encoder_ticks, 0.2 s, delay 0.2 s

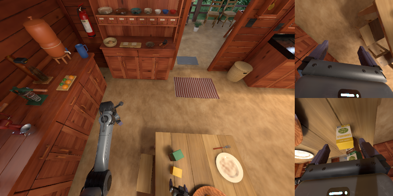R joints -44 18 -44 91 51 -25 41, 51 -207 162, 40 -23 -89, 50 86 0, 94. L joints 23 -5 -8 79 8 -101 119, 561 156 395, 3 -5 -100, -89 -45 0, 94. Torso joints 771. Base. Camera 229 -15 1132, 54 -11 -83, -21 -98 0
1543,2254,1544,3084,2632,1764,2511,94,2308,1994,1954,2952,2137,901,3398,94,771,0,0,2048

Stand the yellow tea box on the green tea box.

1603,2245,1580,3004,2554,1758,2560,94,2308,1994,1954,2952,2137,901,3398,94,771,0,0,2048
